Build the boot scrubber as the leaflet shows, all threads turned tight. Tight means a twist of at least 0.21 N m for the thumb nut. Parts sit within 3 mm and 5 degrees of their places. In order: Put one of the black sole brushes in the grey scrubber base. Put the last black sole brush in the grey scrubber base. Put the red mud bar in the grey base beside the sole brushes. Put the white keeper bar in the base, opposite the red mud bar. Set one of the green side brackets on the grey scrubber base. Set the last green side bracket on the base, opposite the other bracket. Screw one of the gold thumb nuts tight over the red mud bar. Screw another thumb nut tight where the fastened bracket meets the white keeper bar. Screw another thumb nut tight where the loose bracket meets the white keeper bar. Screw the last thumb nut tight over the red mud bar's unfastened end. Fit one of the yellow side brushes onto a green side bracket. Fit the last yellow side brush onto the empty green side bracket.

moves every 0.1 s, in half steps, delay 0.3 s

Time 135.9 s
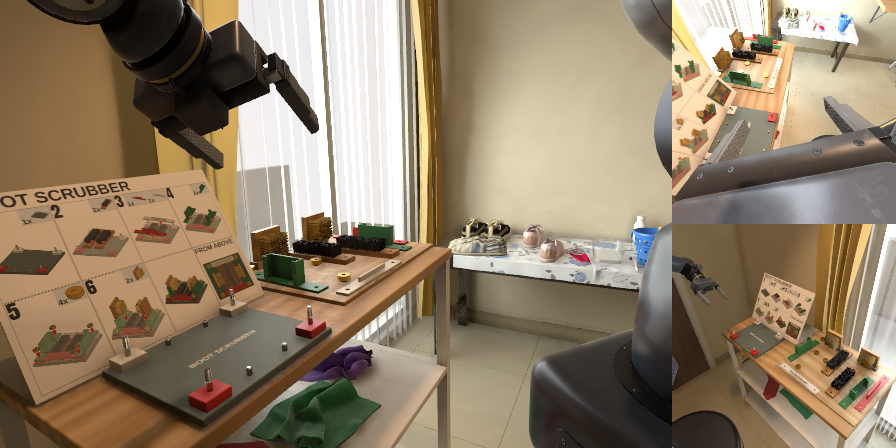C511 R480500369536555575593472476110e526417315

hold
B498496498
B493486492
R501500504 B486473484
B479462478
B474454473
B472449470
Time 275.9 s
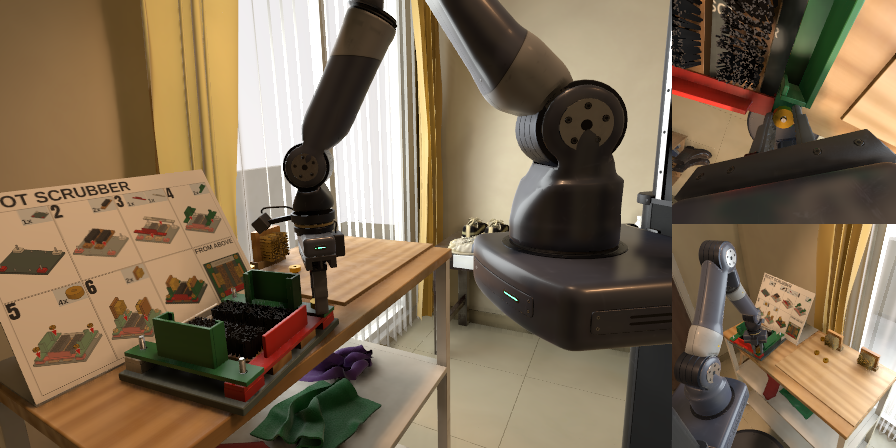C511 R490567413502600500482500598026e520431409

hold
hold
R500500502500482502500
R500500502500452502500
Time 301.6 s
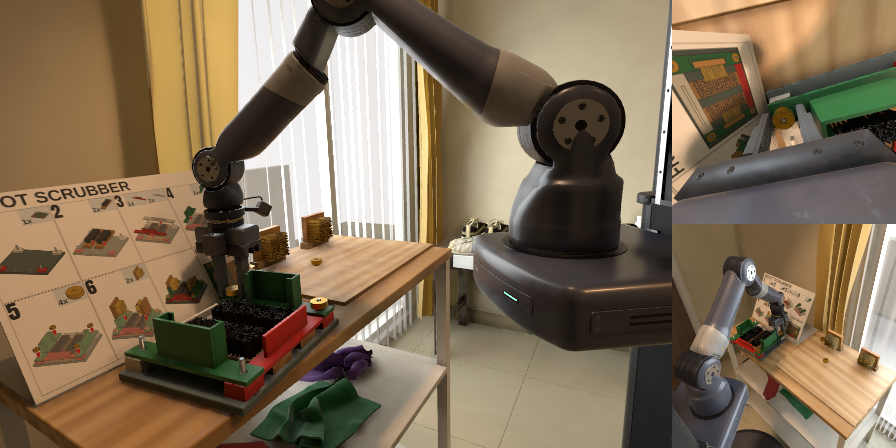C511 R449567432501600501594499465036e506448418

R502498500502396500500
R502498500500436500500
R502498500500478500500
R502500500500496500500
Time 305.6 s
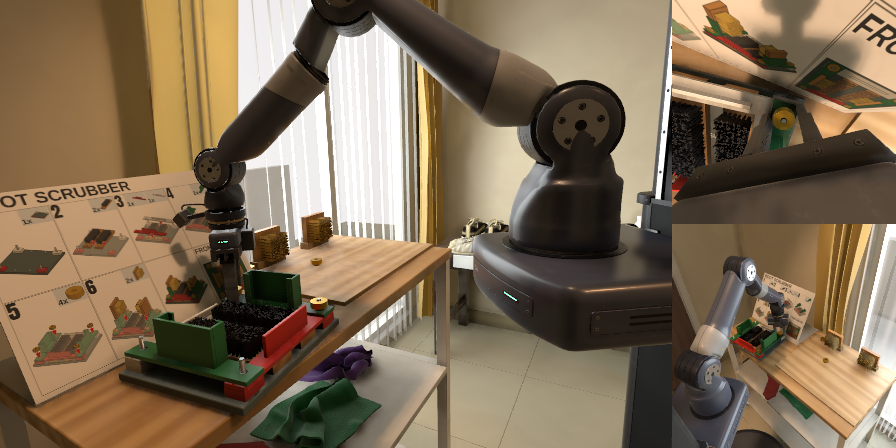C511 R450567432500600502494498600036e507448418

hold
R500498500500454500500
R500498500500408500500
R502498500500390500500
R502498500500390500500
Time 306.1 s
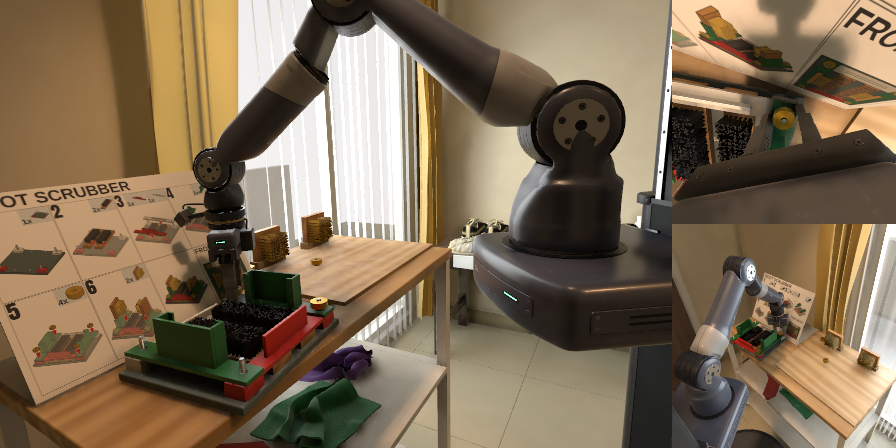C511 R449567432500600502482498598036e507448418

R502498500500388500500
R502500500500386500500
R502500500500386498500
R502498498502388498500
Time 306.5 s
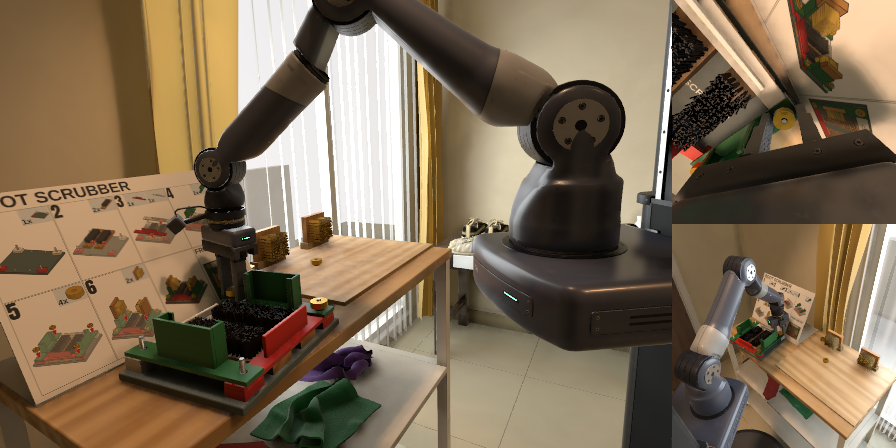C511 R449567432500600501416499554036e507448419

R502498498500390500500
R502498500500388500500
R502498502500388500500
R502498500500388500500
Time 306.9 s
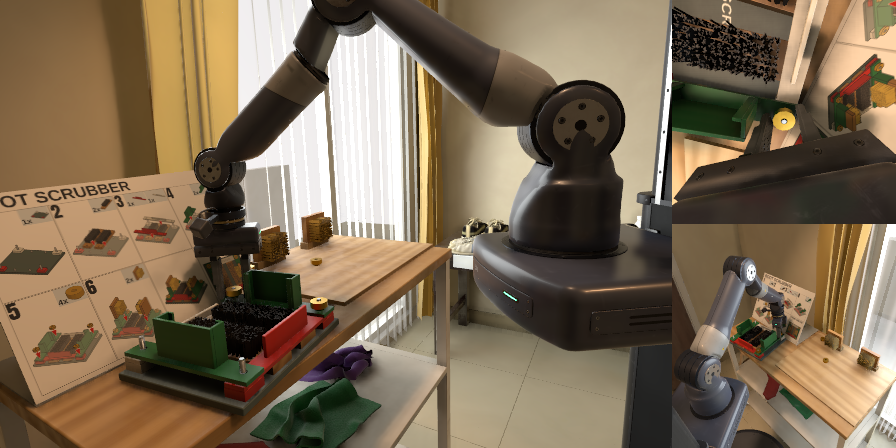C511 R449567432500600501401500483036e507448419

R502498500502386498500
R502500500502388498500
R502500498500388500500
R502498500500388500500
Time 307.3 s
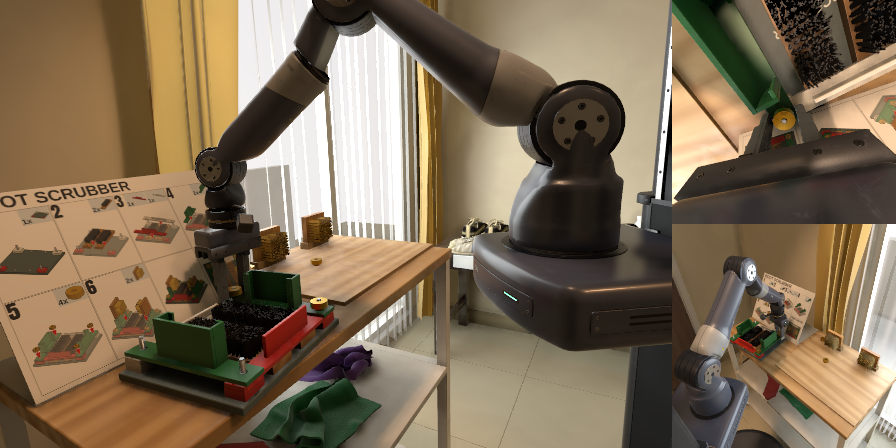C511 R449567432500600500456500410036e507448419

R502498500500386500500
R502498500500390500500
R502498500502390500500
R502498500502388500500
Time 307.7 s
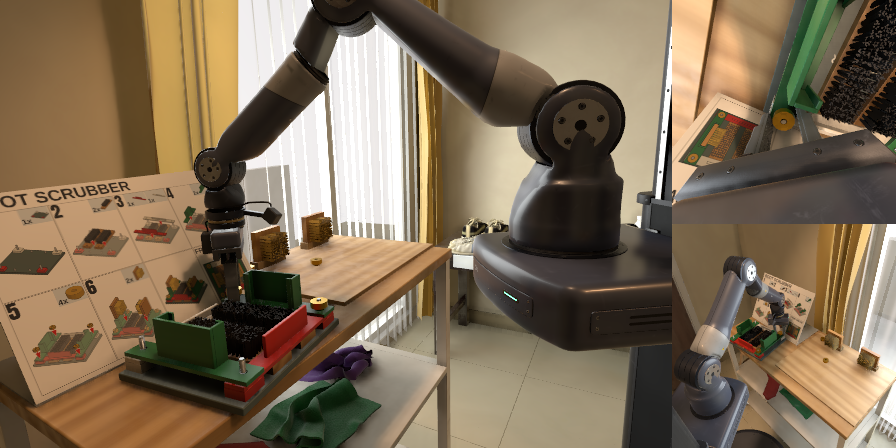C511 R450567432501600500538500407036e507448419

R502498500502390498500
R502498500500388498500
R500500500500388500500
R502500500500388500500
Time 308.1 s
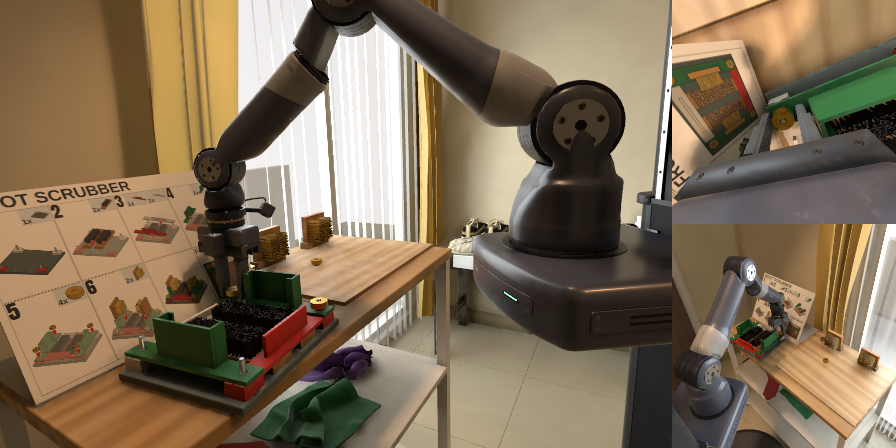C511 R450567432501600500590500456036e507448419

R502498500502388500500
R502498500502398500500
R502498500500436500500
R502498500500476500500
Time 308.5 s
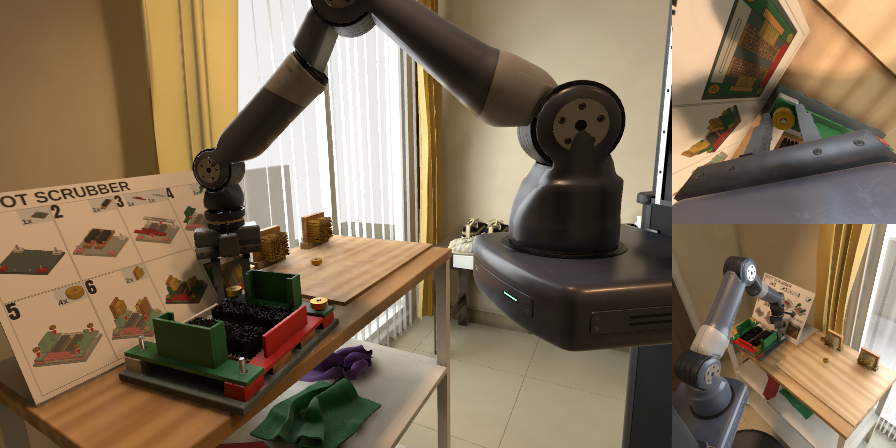C511 R450568432501600501593499538036e506448419

hold
R502498500500500500464
hold
hold
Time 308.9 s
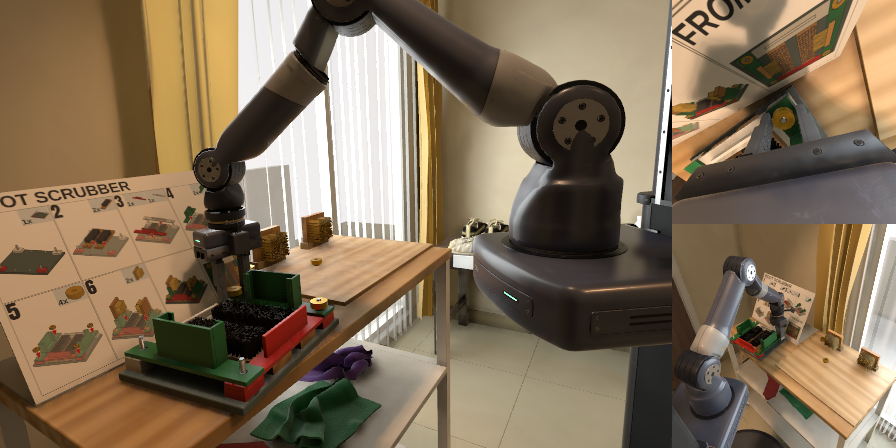C511 R450567432501600501571499570036e507448418

hold
R502500500500508500500
R502500500500546500500
R502500500500588500500
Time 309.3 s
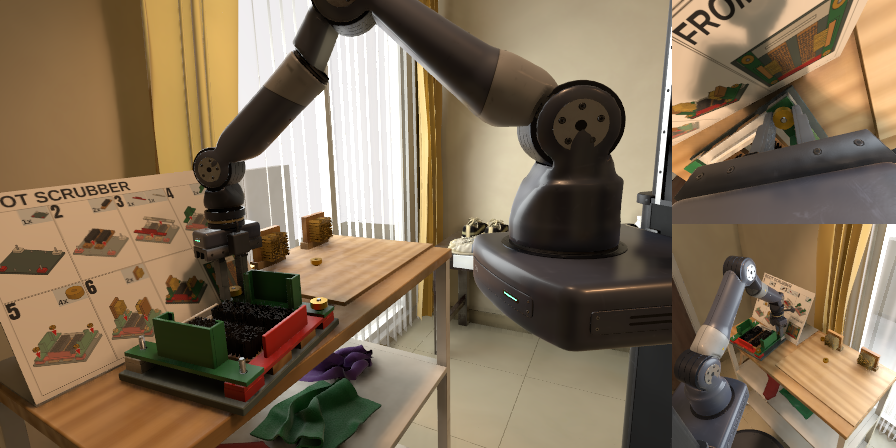C511 R450567432501600501571499570026e507448418

R502500500500608502500
R502500500500612502500
R502500500500612502500
R502500500498612502500
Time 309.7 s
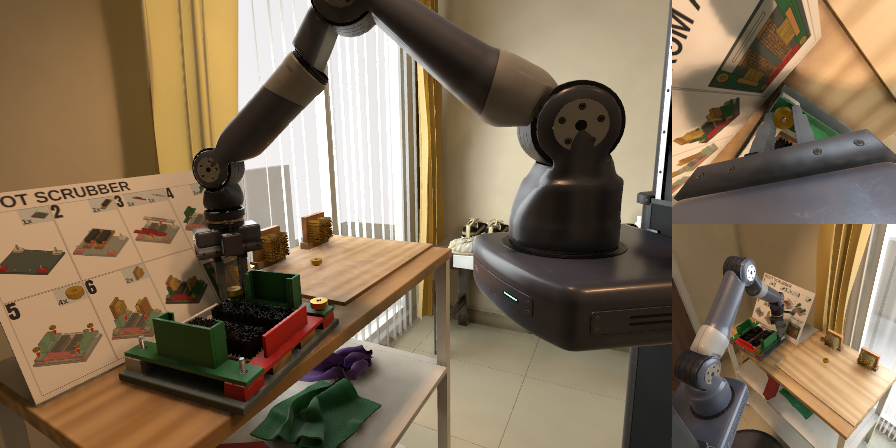C511 R449567432501600501594499533026e506448418

R502500500498612502500
R504500501500612502500
R504500501500612502500
R504500501500612502500
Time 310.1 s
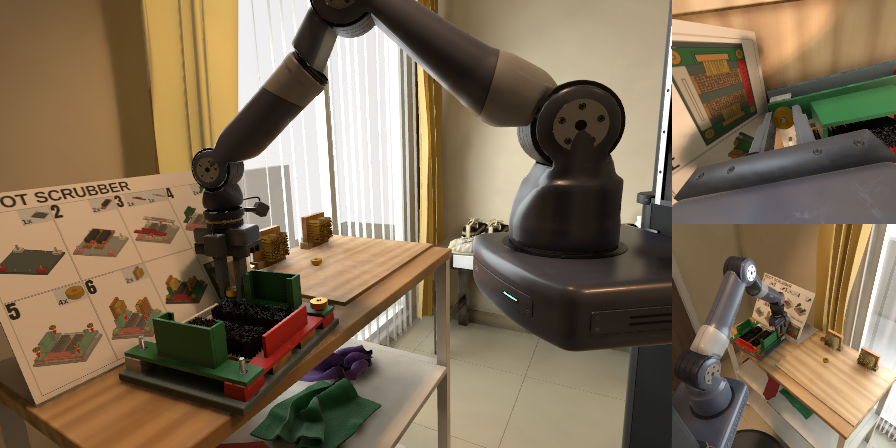C511 R449567432501600500582499443026e506449419

R504500501500612502500
R504500501500610502500
R504500499500614502500
R504500499500614502500
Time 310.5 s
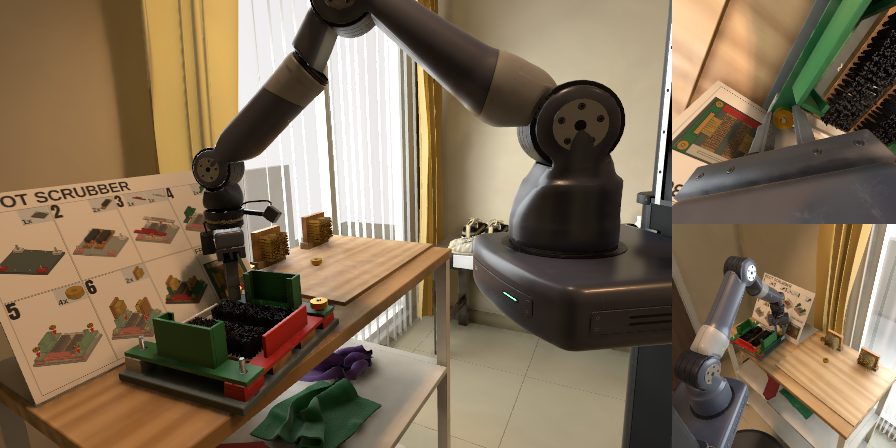C511 R449567432501600500514500401026e506448419

R504500499498612502500
R504500499498610502500
R502500498498610502500
R502500498498612502500
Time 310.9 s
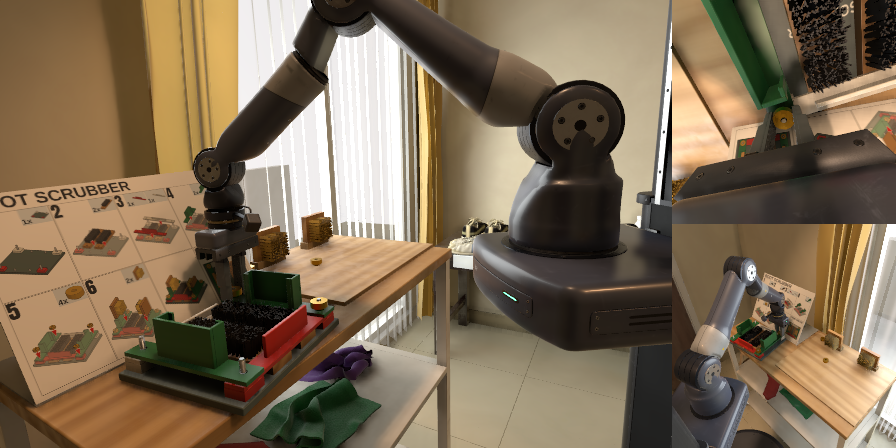C511 R449567432500600501443501418026e506448419

R502500498500610502500
R502500498499610504500
R502500498499610504500
R502500498499610504500
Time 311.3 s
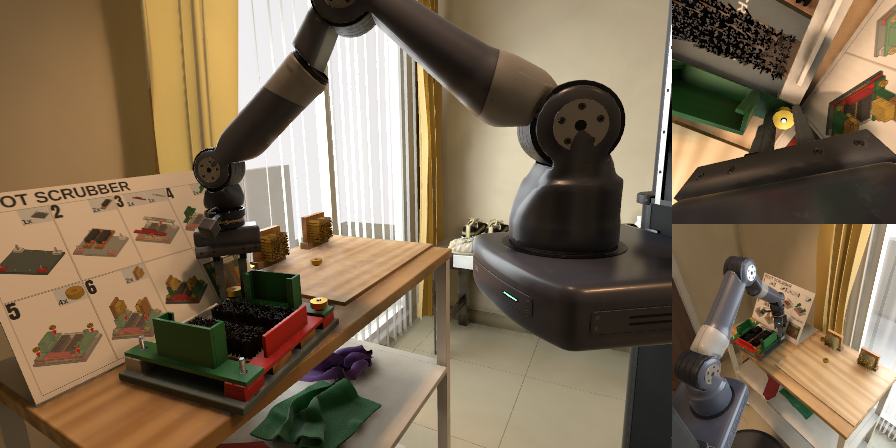C511 R449568432501600501400501497026e506448419

R502500498499614504500
R500500498499614504500
R500500498500612502500
R500500498500606502510
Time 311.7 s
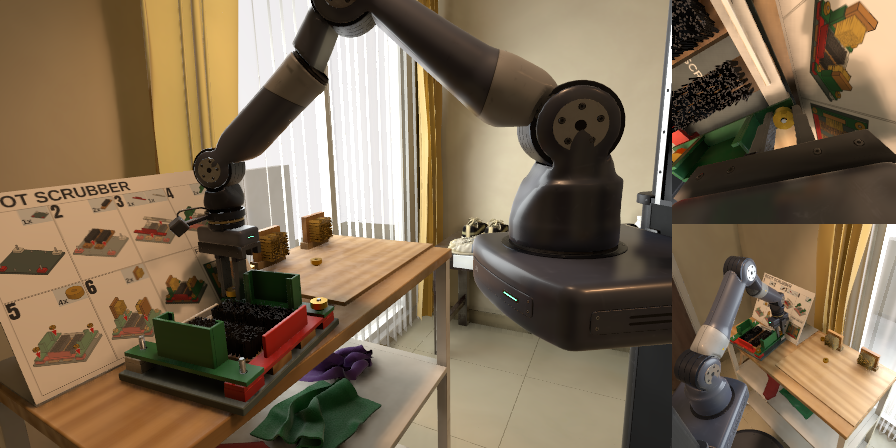C511 R450568432501600501423500564026e506448419

R500500500502568502500
R500500500502526502500
hold
R500500498500502502500
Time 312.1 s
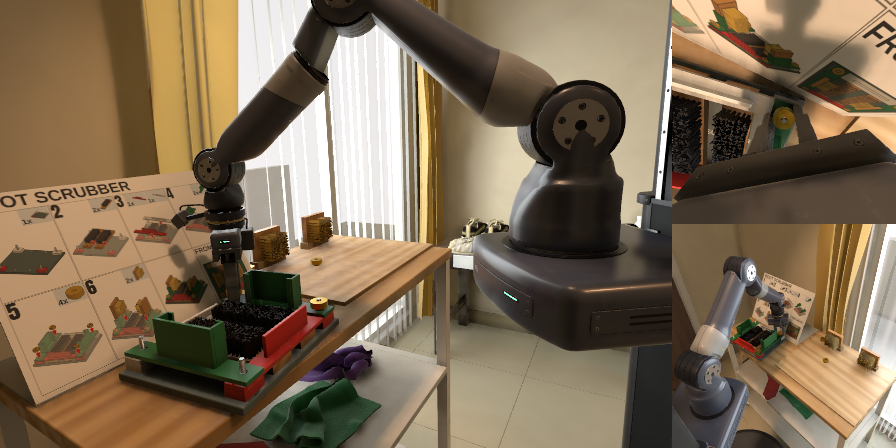C511 R450568432501600501490499599034e506448419

hold
R500500500
hold
hold
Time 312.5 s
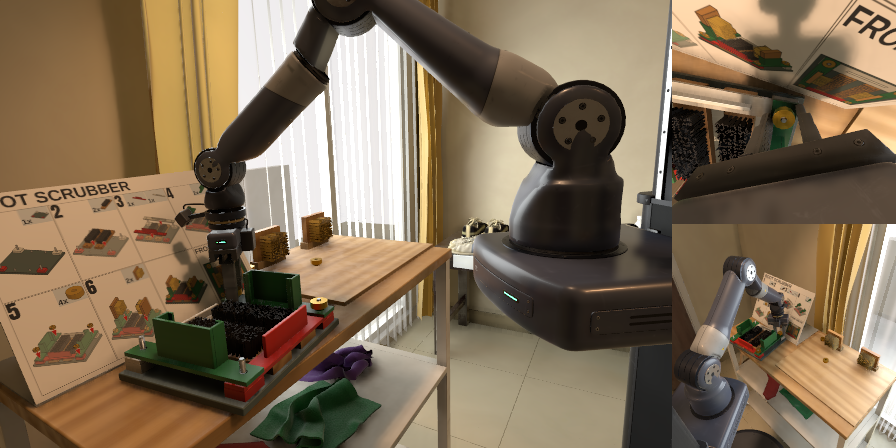C511 R450568432500600501496499600036e507448418

R500500500500454500500
R500500500502410500500
R502500500502394500500
R504500501500392498500
R504500501500390498500
R502500502502390500500
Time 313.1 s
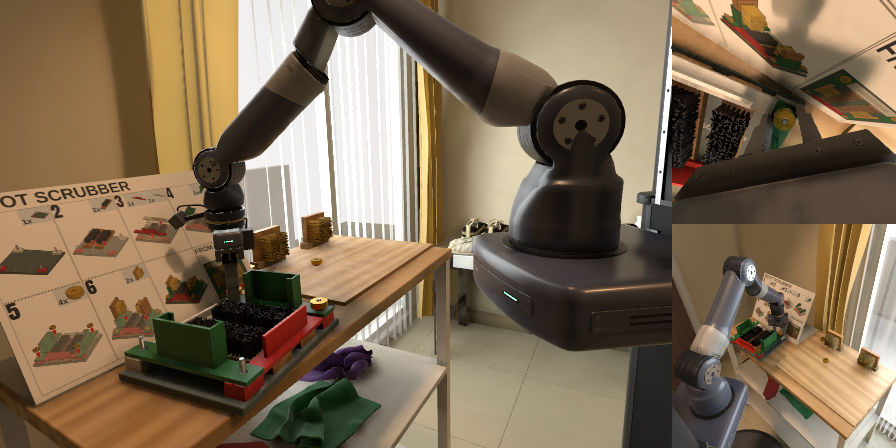C511 R449567432500600501464499593036e507448418

R502500500502390500500
R502500500500392500500
R502500500500390498500
R502500502502392500500
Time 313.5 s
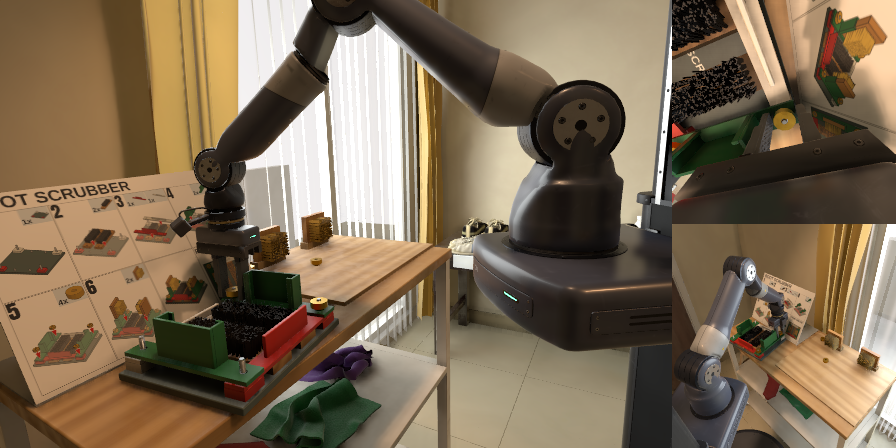C511 R449568432499600501404499529036e507448418

R502500502502392500500
R502500502500390500500
R502500500500390500500
R502500500502390500500
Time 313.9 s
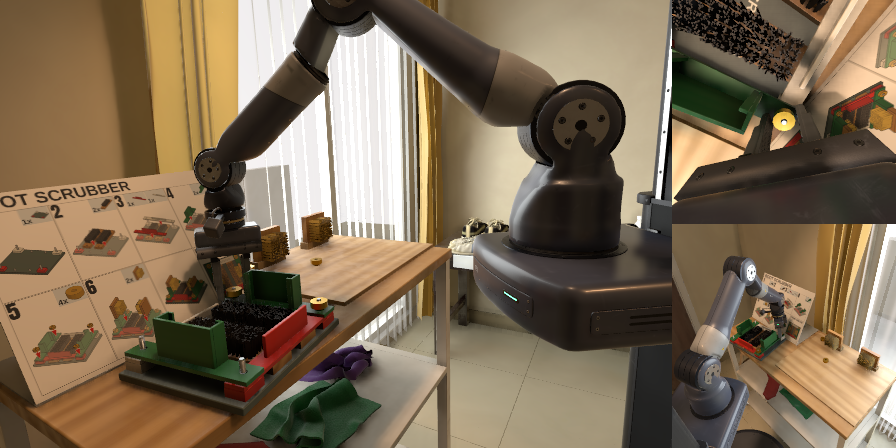C511 R449568432500600500409500459036e507448419

R500500502502390500500
R500500500500392500500
R502500500500390498500
R502500500502390500500
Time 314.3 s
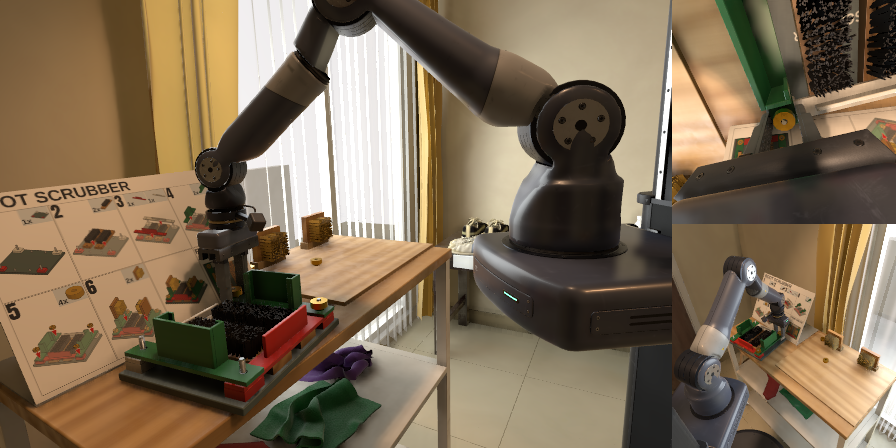C511 R450568432500600500477500403036e507448419

R500500500502390500500
R502500500500392498500
R502500500500390498500
R502500502502392500500
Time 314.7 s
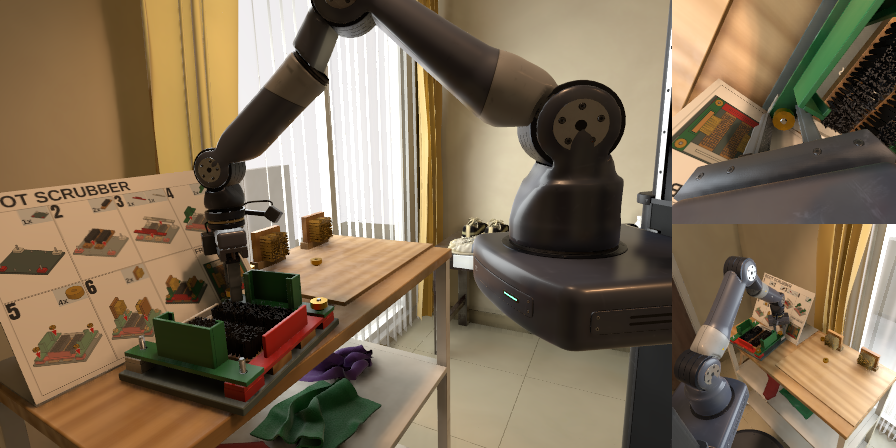C511 R449568432500600500555500417036e506448419

R502500498500390500500
R502500500500400500500
R502500502500438500500
hold
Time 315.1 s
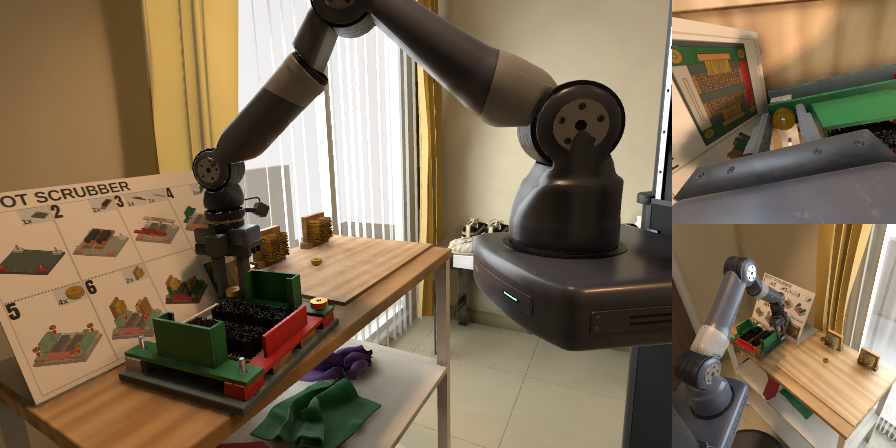C511 R449568432501600501599499484036e506449419

R502500500500496500500
R502500498500500500464
hold
hold
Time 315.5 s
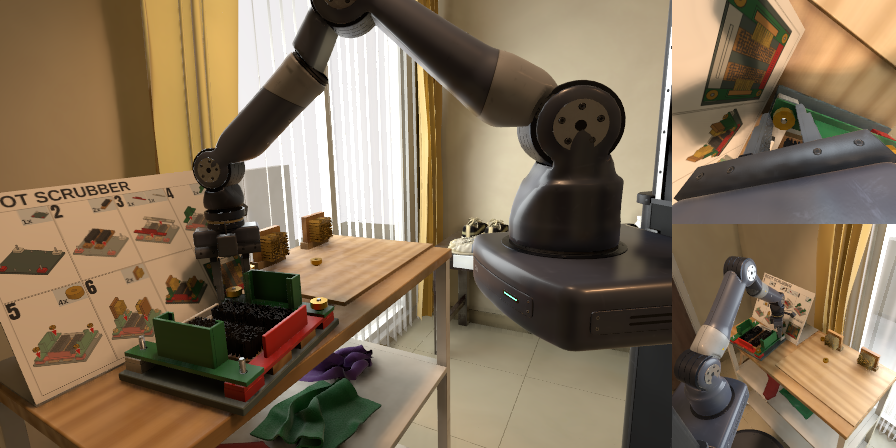C511 R449568432501600501598499521036e506449419

hold
R502500500500508500500
R502500500500544500500
R502500500500586500500
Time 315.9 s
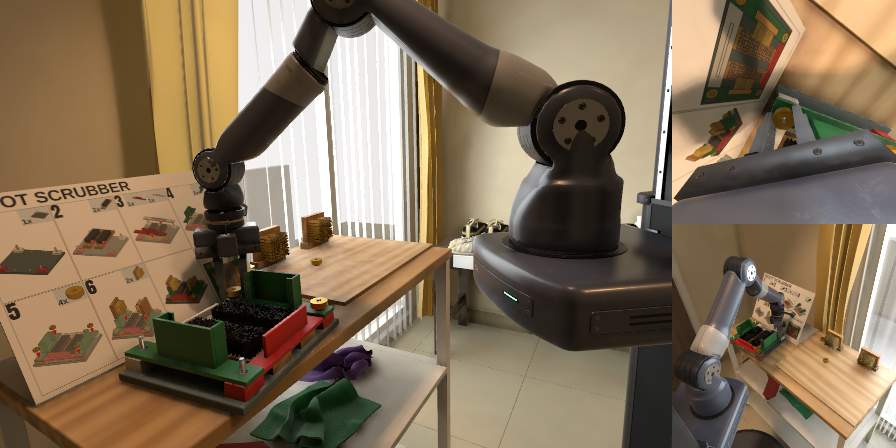C511 R449568432501600501598499522026e506449419

R502500500500606500500
R502500500500608502500
R502500500500608502500
R502500500500608502500
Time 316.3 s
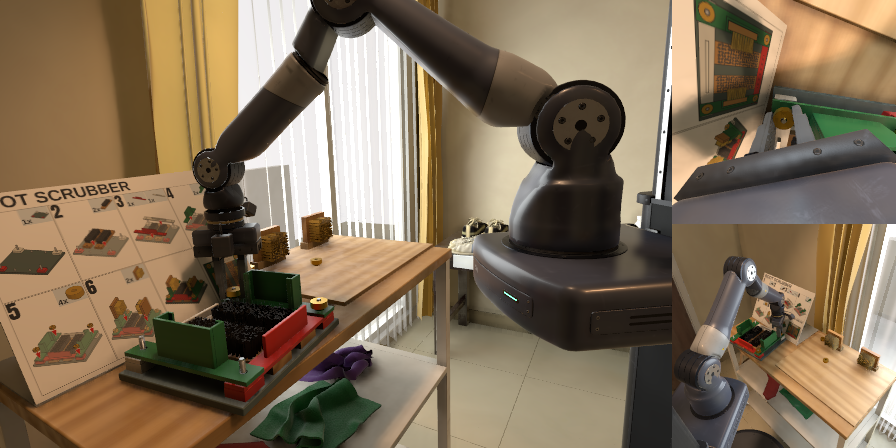C511 R449568432501600501599499490026e506449419

R502500500500608502500
R502500500500610502500
R502500498500610502500
R502500498500610502500
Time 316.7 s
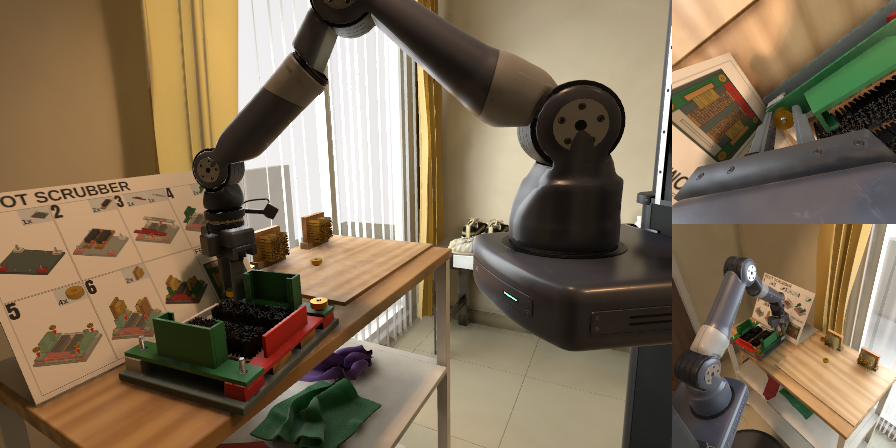C511 R449568432501600500554500416026e506449419

R502500498500610502500
R502500498500608502500
R502500498500608502500
R502500498500608502500
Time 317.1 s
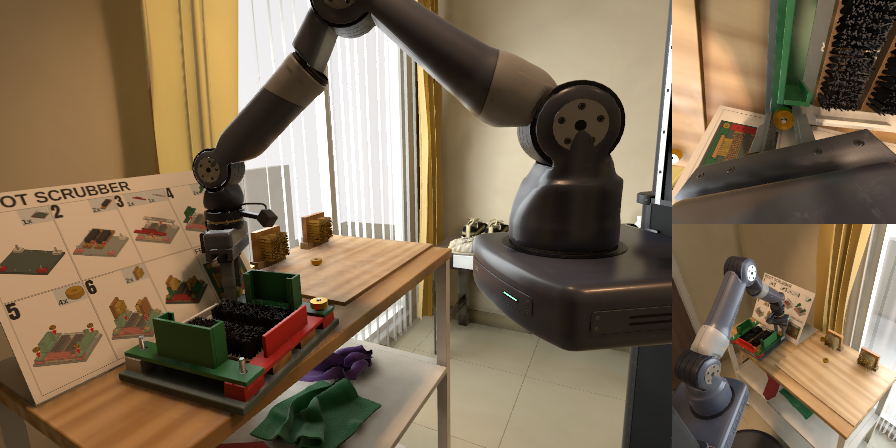C511 R449568432501600500486500401026e506449419

R502500498500608502500
R502500498500610502500
R502500498499610504500
R502500498499608504500
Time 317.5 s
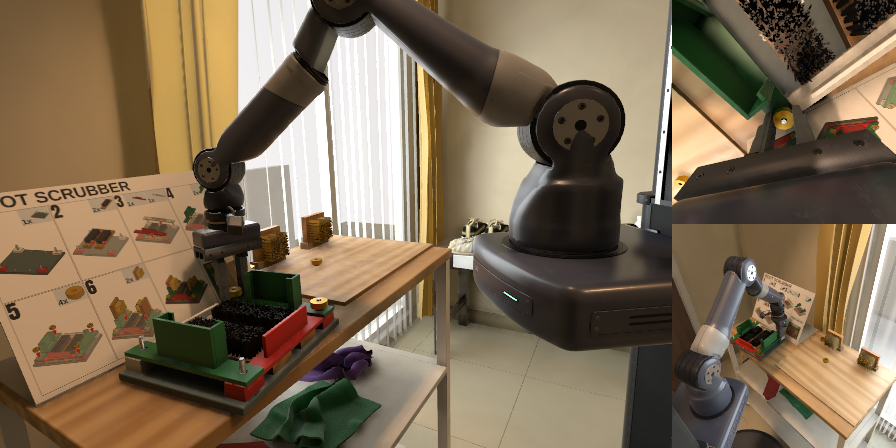C511 R449568432501600500413501450026e506449419

R502500498499608504500
R502500498499608504500
R502500500501608504500
R502502500502602502500
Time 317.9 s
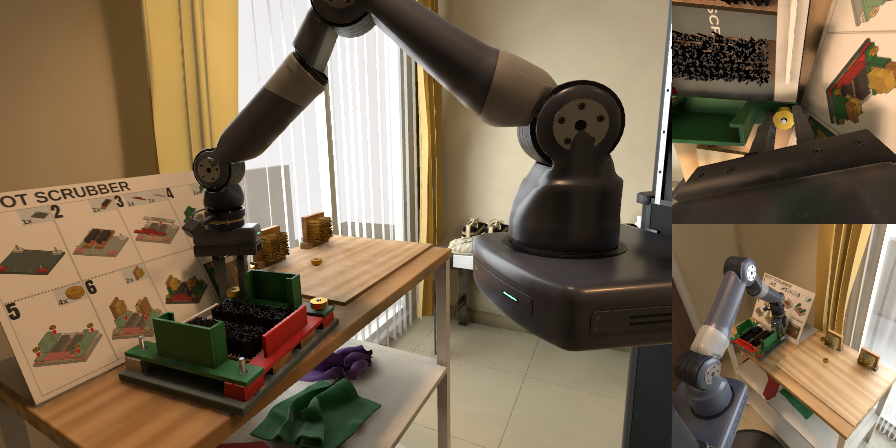C511 R449568432501600501402501518026e506448419

R502502500502566502500
hold
R502502500502504502500
hold
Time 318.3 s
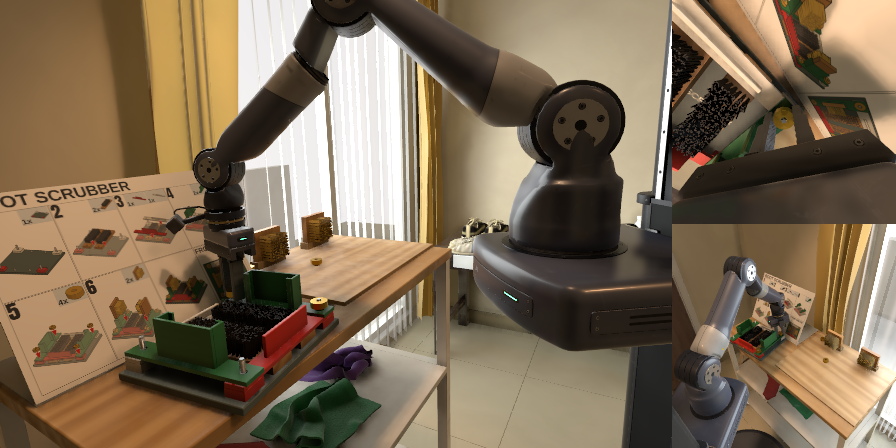C511 R449568432501600501444500583026e506449419

R502502500502508502500
R502502500502546502500
R502502500502580502500
R502502500502560502500
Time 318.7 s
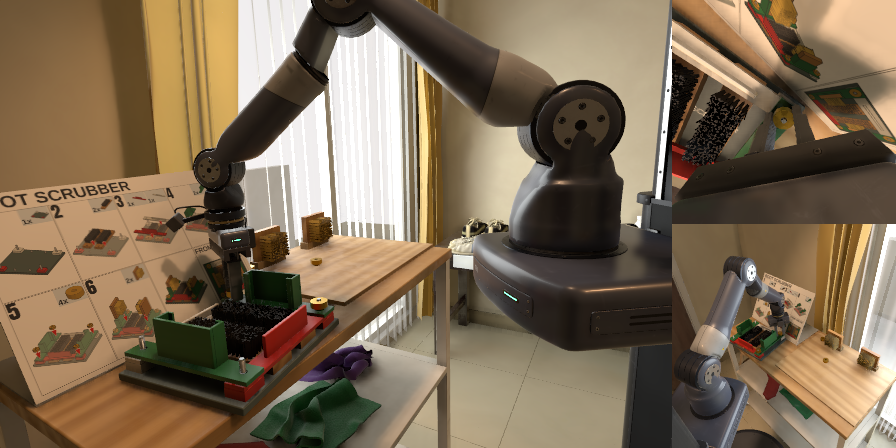C511 R449568432501600501453500588026e506448419

R502502500502524502500
hold
hold
R502502500502502500510
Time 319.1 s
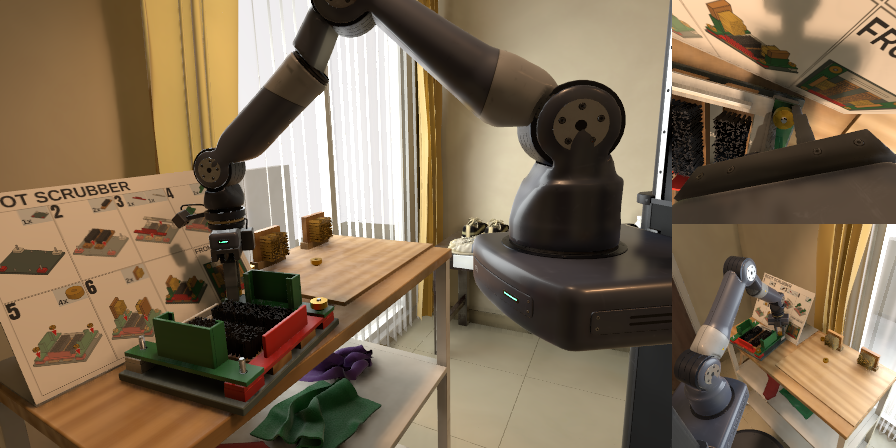C511 R449568432501600501491499600026e506448419

hold
hold
hold
hold
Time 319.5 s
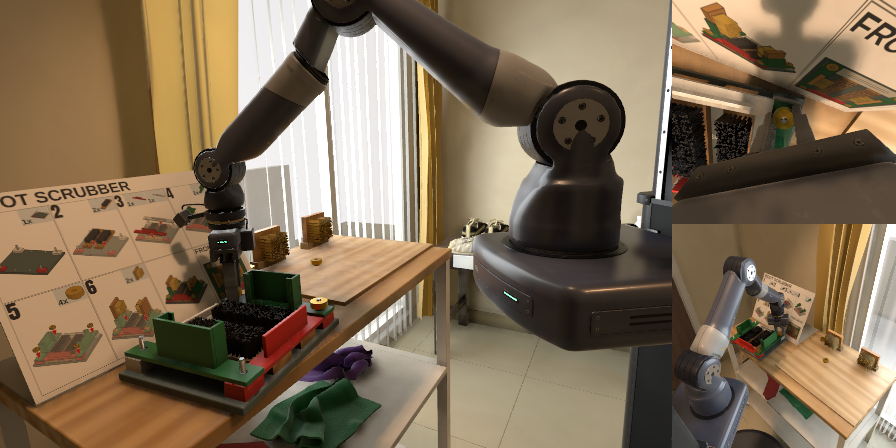C511 R449568432501600501491499600027e506448419

hold
R501488496
R504474501
R514458525500492502500
R526450553500484500503
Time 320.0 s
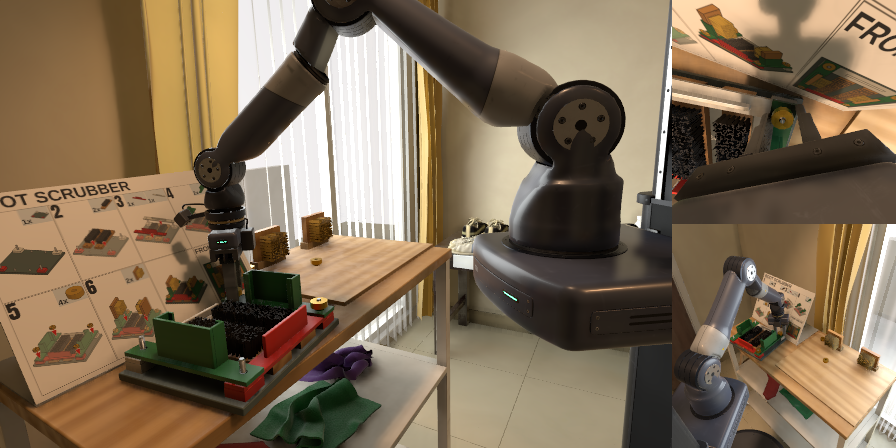C511 R450567433501600502493498600036e507448418

R537460575500474500500
R542478583500466500500
R545492588500464500500
R545500590500462500500
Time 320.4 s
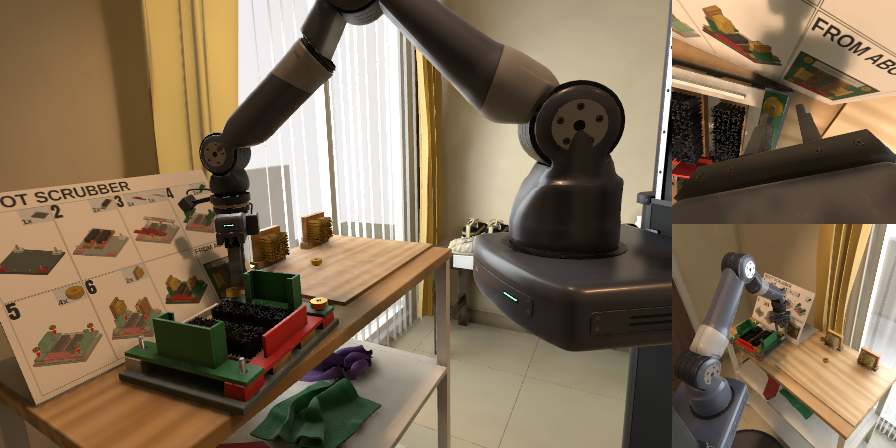C511 R452560438500600502487498599036e511443421

R545508590500462500500
R547510588500462500503
R545512588500462498500
R545512588502460498503
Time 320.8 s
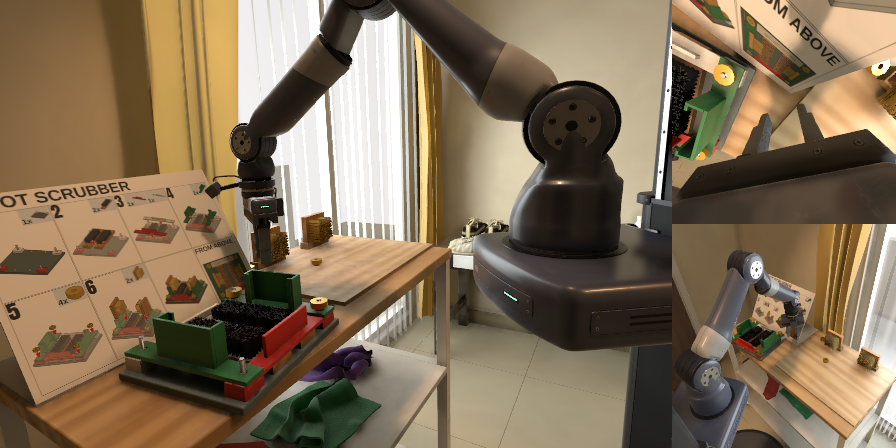C511 R463558459500600501458499591039e518441433

R545514586502462500500
R547512588502462500500
R547514588500468498500
R544512582500476498500
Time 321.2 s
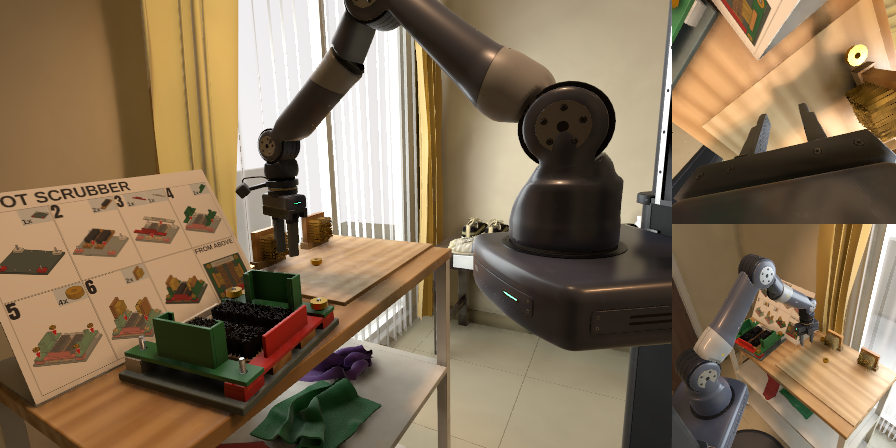C511 R471560475500600500436500577043e521442441

R533508564500486500500
R520506540502494500500
R509502518
hold
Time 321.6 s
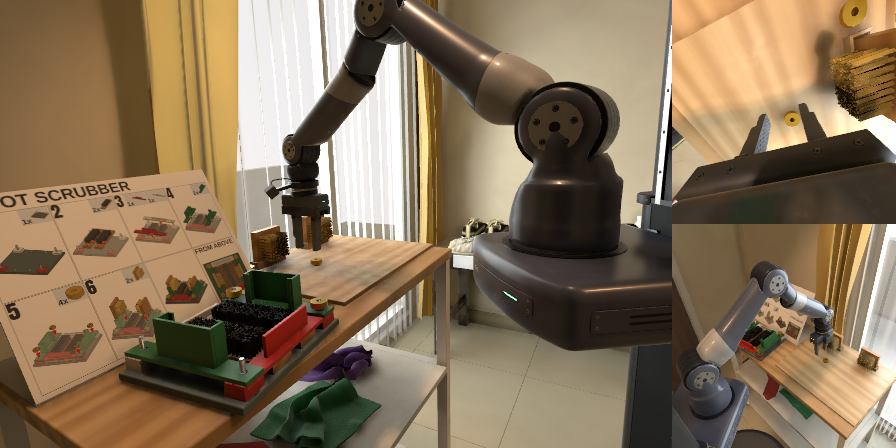C511 R481563494500600500420500560043e525447452

R502498498
hold
hold
hold
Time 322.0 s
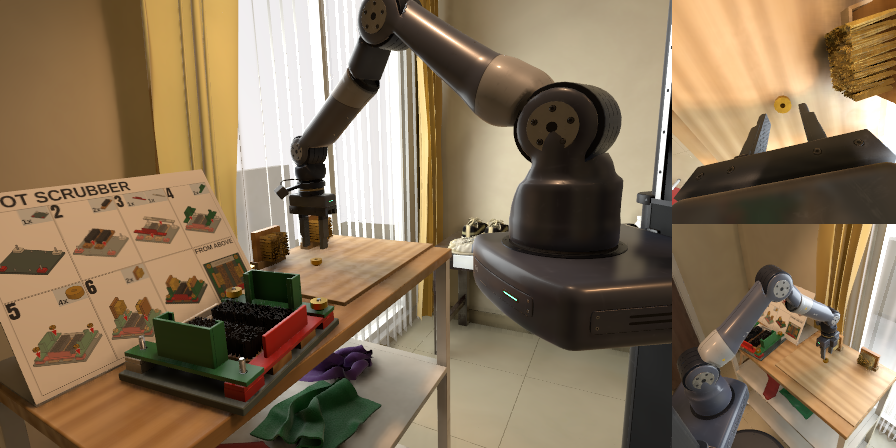C511 R483564500500600501418500558043e527448455

R500500498
hold
R500498498
R500498498
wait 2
R502510498
R502524498
R502536498
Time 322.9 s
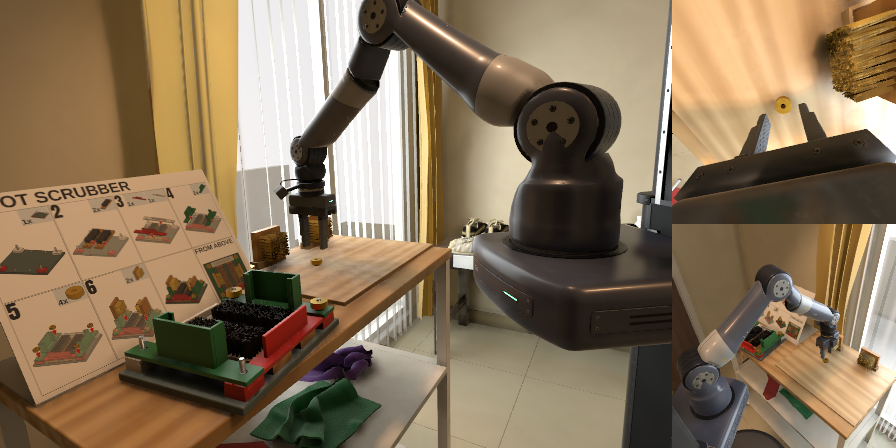C511 R483564499500600501418500558043e527448455

R502540500
R502538500
R502528500
R502514498
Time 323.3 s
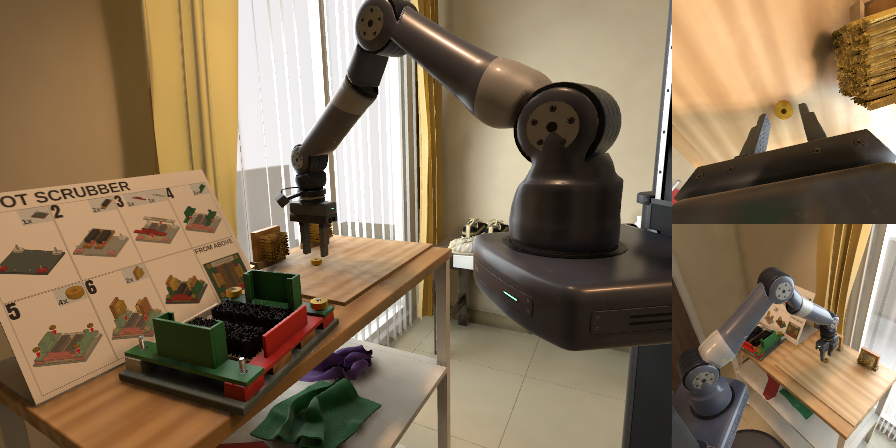C511 R483570499500600501418500558043e525451456

hold
R500498498500500500460
R500498498498500500460
R500498500500500502461
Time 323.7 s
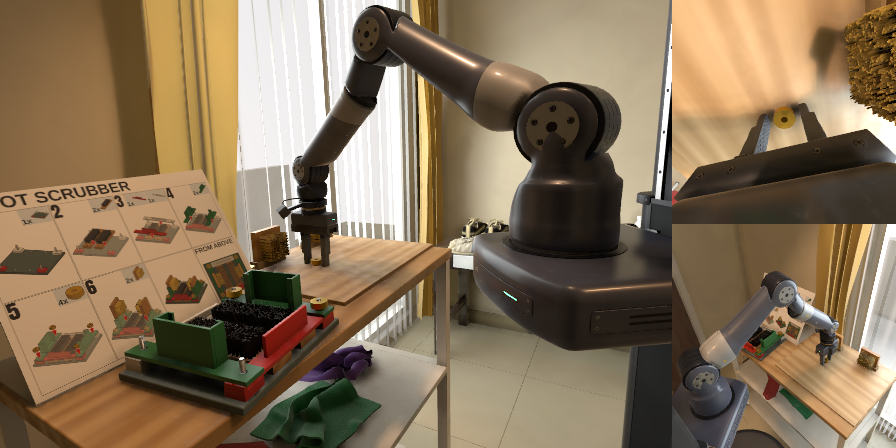C511 R484575499500600501418500558043e524455458

hold
R502498498500500500500
hold
hold
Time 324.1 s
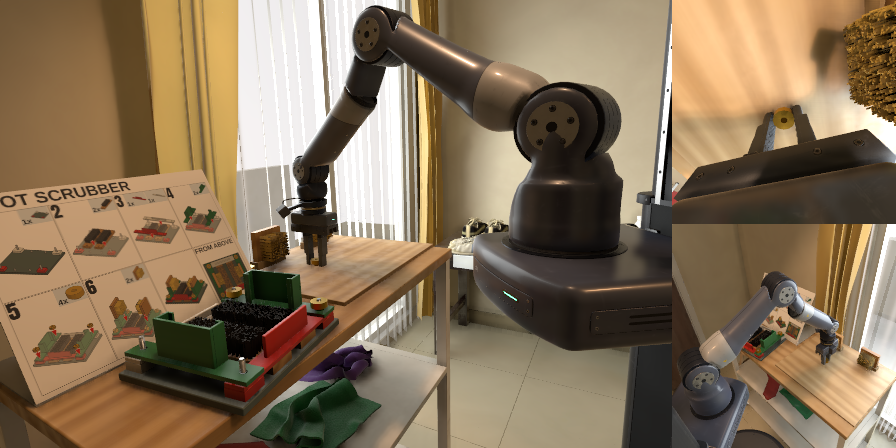C511 R483575499500600500418500558027e524455458

hold
R500484498
R497468493500498500500
R485452469500492500500
R469446440500486500500
R459448423500476500500
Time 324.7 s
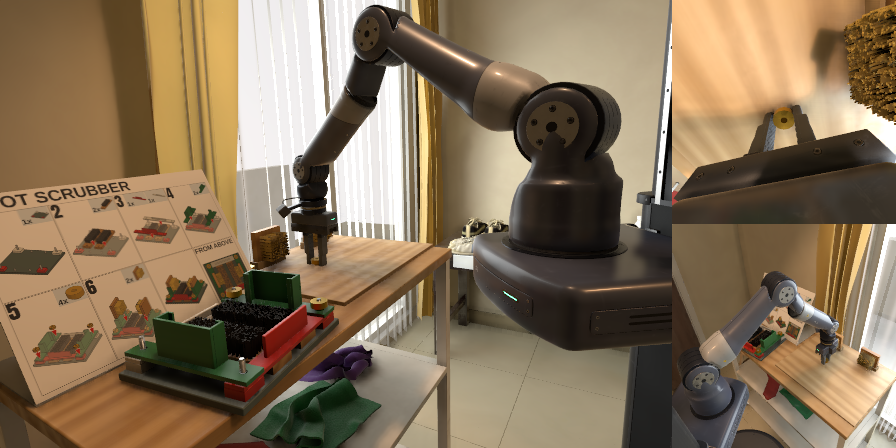C511 R483574499500600500418500558027e524454458

R458458419500468500500
R458470421500464500500
R458478419498462500500
R458486417498462500500
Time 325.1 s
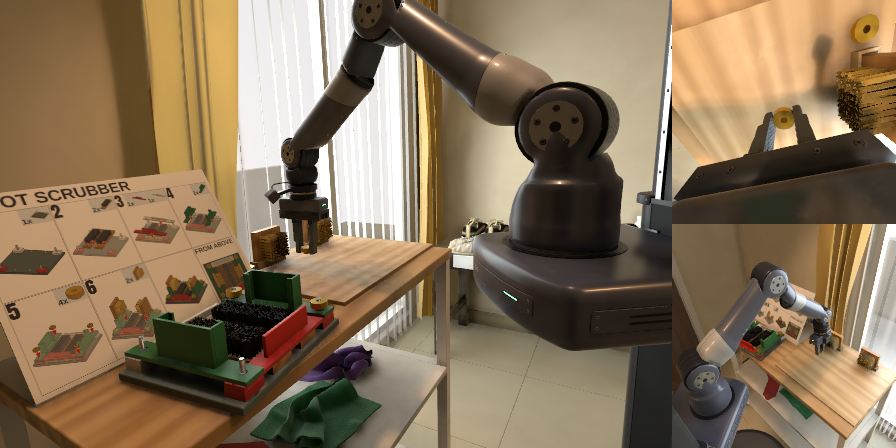C511 R478564488500600500413500548027e523446449

R458490419500464500500
R458492419500464500500
R458494419500462500500
R458496417498462500500
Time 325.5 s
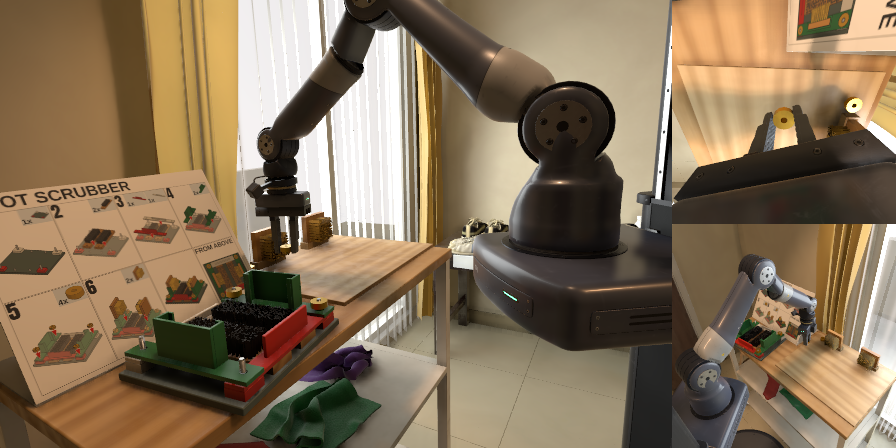C511 R468559471500600500403500522027e520442439

R460498417498462500500
R460498417500462502500
R458498419500464502500
R458500419500464500500
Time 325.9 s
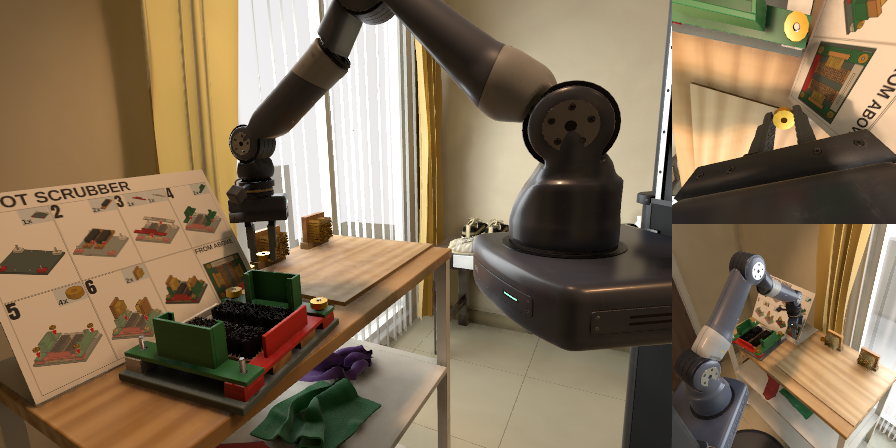C511 R459558453501600500400501494027e515442429

R460500419500464500500
R460500419498462500500
R458500419498462500500
R456502418500462500500
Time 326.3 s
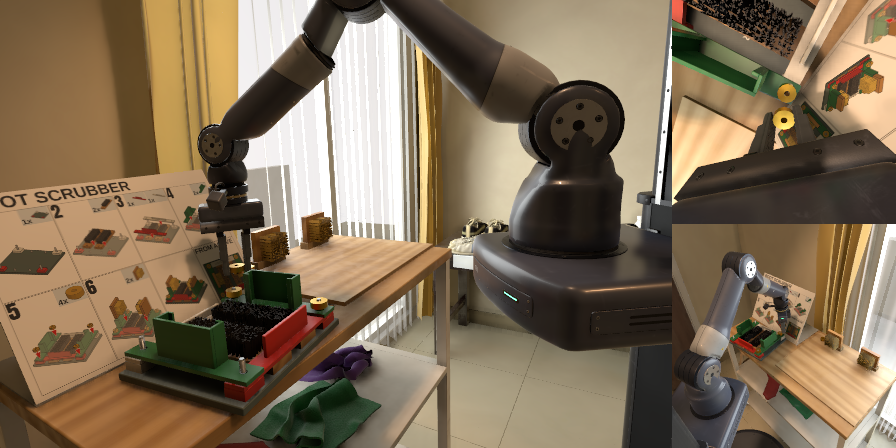C511 R448558433501600500407501463027e509444417

R458502421500464502500
R454502416500464500500
R452502418500466500500
R450506415500472500500
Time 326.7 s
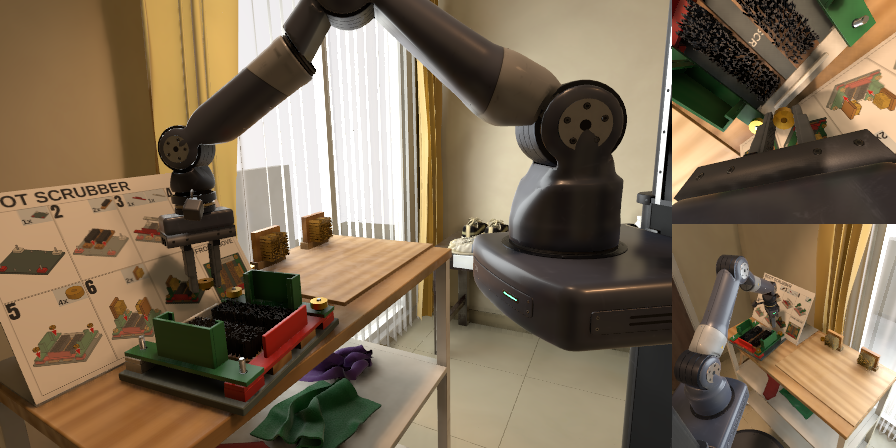C511 R440559418501600500419501442027e505448410

R452506420498480502500
R463504440
R477502464
R491500482500500500500
